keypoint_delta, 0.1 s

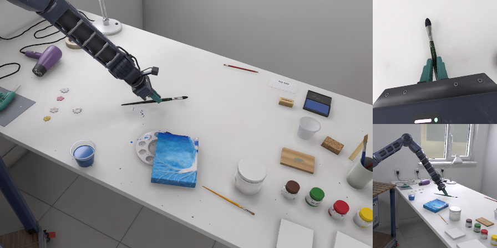R -45 843 960, 59 79 16, 26 0 -97, 11. Camera 1633, 6 71 70, 100 -9 0

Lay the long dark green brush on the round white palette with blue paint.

R500482453492500510492500534
